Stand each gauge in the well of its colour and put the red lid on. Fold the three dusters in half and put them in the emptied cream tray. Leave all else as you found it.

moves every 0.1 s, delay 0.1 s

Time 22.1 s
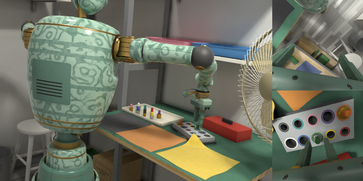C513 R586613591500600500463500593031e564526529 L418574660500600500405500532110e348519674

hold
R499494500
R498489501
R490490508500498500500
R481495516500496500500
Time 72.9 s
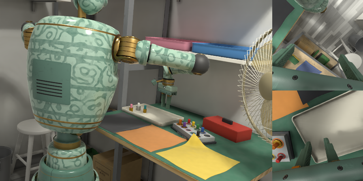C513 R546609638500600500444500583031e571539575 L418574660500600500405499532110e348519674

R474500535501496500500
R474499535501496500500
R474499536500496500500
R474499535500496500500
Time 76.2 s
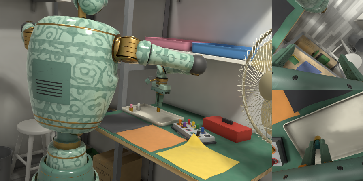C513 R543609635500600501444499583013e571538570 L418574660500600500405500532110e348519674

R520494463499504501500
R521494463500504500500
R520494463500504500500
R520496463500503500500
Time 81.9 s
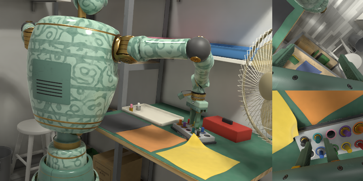C513 R577611576500600500463500593031e557517519 L418574660500600500405500532110e348519674

R484495520500498500500
R478498528499497500500
R474499533500496500500
R473500535500496500500
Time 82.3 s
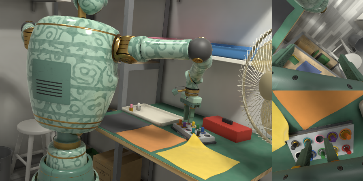C513 R569609587500600500459500591031e562519525 L418574660500600500405500532110e348519674

R473500535500496501500
R473499535500496501500
R473499535500496500500
R473499535500496500500
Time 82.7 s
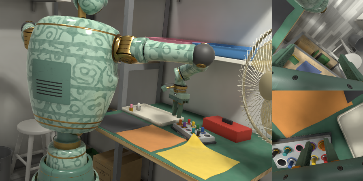C513 R557609602500600500454500589031e568526537 L418574660500600500405500532110e348519674

R473500534500496500500
R474500534500496500500
R474500535500496500500
R473499536501496500500e506514541
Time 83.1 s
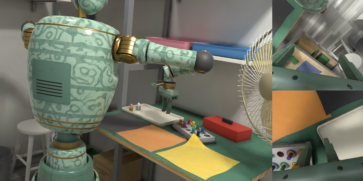C513 R545610617500600499449501586031e571534553 L418574660500600500405499532110e348519674

R473499535501496500500
R474499534500496500500
R473500534500496500500
R473499535500496500500
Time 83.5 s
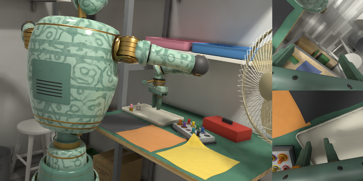C513 R533610632500600500444500583031e571540573 L418574660500600500405499532110e348519674

R473499535500496500500
R474499535500496500500
R474499534501496500500
R473499534501496501500
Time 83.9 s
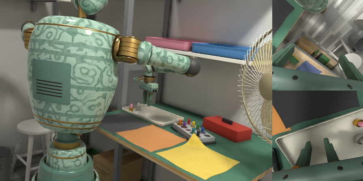C513 R521609647500600499439501579031e566543591 L418574660500600500405499532110e348519674

R473500535500496501500
R474500535500496500500
R474500534501496500500
R476504530501496500500
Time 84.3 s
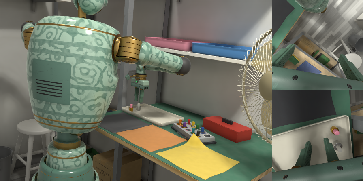C513 R510610661500600499435501576031e556545608 L418574660500600500405499532110e348519674

R480509526501497500500
R488518516501498500500
R495525506
R499524501
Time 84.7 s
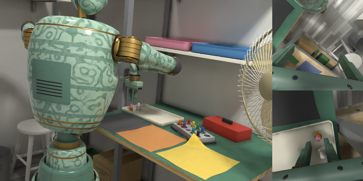C513 R504617669500600499432501574031e549549615 L418574660500600500405500532110e348519674

R500517500
R500509499
hold
hold
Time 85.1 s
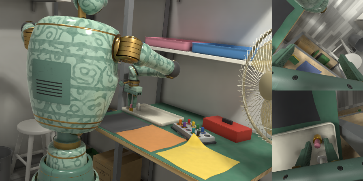C513 R503622669500600500432500574031e548552615 L418574660500600500405500532110e348519674

hold
R500499500500500500469
hold
hold
hold
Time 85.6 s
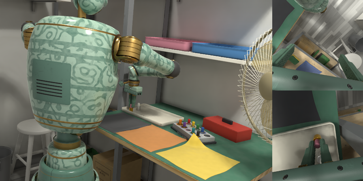C513 R504622669500600500432500574013e548552615 L418574660500600500405500532110e348519674

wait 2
R500493499
R500487498
R504482495500501500500
R509481489
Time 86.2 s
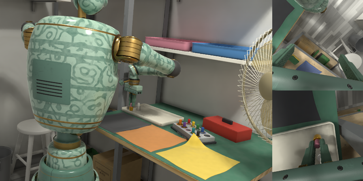C513 R504619668500600500432500574013e550549614 L418574660500600500405500532110e348519674

R517486478500503500500
R524491470500504500500
R527494466499504500500
R528494465499504500500
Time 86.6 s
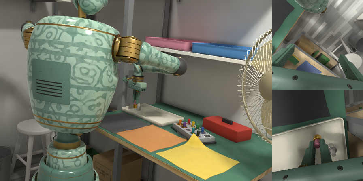C513 R512613659500600500436500577013e559546603 L418574660500600500405500532110e348519674

R527495465500505500500
R527494466500505500500
R527494466499504500500
R527495465499504500500
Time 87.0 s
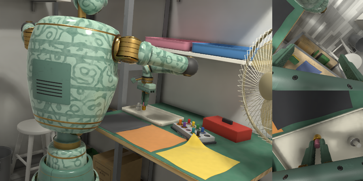C513 R524611645500600501441499581013e568542586 L418574660500600500405500532110e347519674

R527495465500505500500
R528494466500505500500
R528494466500504500500
R527494466500504500500
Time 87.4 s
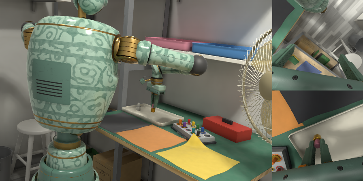C513 R537609630500600500447499585013e572537566 L418574660500600500405500532110e347519674

R527495466499505500500
R527495466499505500500
R527496466500504499500
R527498466500504499500
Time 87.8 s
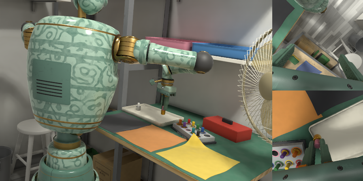C513 R549606616500600500452500588013e571531548 L418574660500600500405500532110e348519674

R527499466500504500500
R527500466500504500500
R528500466500504500500
R528499466500504500500
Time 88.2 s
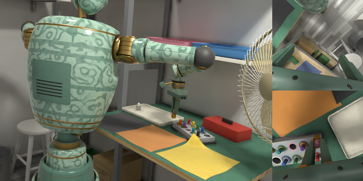C513 R561606602500600501457499590013e566524533 L418574660500600500405500532110e348519674

R528499466500504500500
R526501468499504499500
R519509476499503499500
R511517486
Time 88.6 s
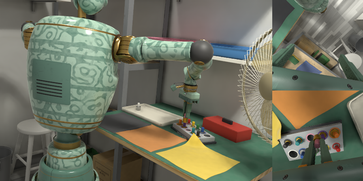C513 R573607588500600500463500593013e561520525 L418574660500600500405500532110e348519674

R504518495
R501515499
R500508500
hold
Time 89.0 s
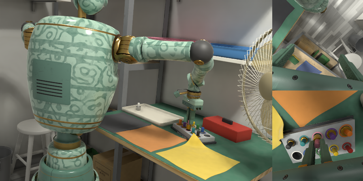C513 R575614586500600499463501593013e563521526 L418574660500600500405500532110e348519674

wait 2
R500500500
R500501501
R500502501
R500503500
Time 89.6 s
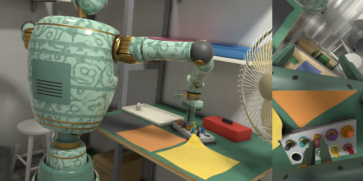C513 R575615586500600500463500593013e563521527 L418574660500600500405500532110e348519674

R500504499
R500504499
R500504500
R499504500
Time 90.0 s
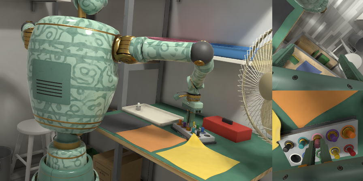C513 R575617586500600499463501593013e563522528 L418574660500600500405500532110e348519674

R499505500
R499505500
R500504500
R500503499
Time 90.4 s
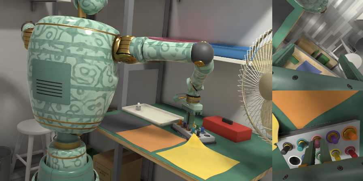C513 R574619586500600499463501593013e564522529 L418574660500600500405500532110e348519674

R500502499
R500499500
hold
hold
